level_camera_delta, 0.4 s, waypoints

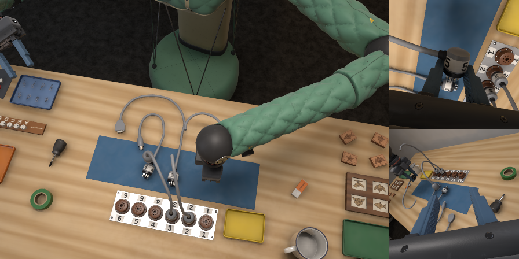R -464 771 493, 53 37 -77, -85 30 -44, 47. L 46 933 262, 1 100 0, -12 0 -99, 30. Camera 1863, 0 93 38, 100 0 0

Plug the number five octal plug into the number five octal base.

R499495453544530492500 L436478542480511483490
